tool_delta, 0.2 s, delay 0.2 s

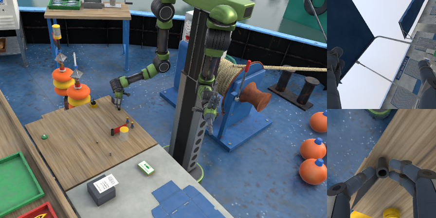R -201 1330 1662, 0 100 0, -19 0 -98, 24, tips 0 -21 145, 12 21 146, -12 20 146. L 287 747 914, -10 -58 -81, -7 81 -58, 126, tips 0 75 145, 12 -74 147, -12 -74 147. Base. Camera 2178, 6 63 78, 100 -10 0

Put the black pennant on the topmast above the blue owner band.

R500500500500500500487t500505500i500494500m500493500 B500500500
